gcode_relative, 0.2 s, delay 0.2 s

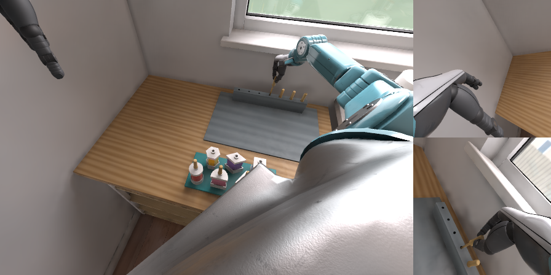R 409 -720 168, 1 -1 -100, 85 -52 1, 0, tips 15 36 124, 16 58 125, 7 43 68. L 472 -27 499, 0 0 -100, -100 0 0, 96, tips 15 12 123, 21 -106 124, 4 -106 125. Base. Head -40 54. Camera 81 -47 660, 45 -38 -81, -64 -77 0

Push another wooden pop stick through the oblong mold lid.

T1 G91 G1 X-23.7 Y31.7 Z8.1 A0.4 B-0.1 C11.5 S0.0
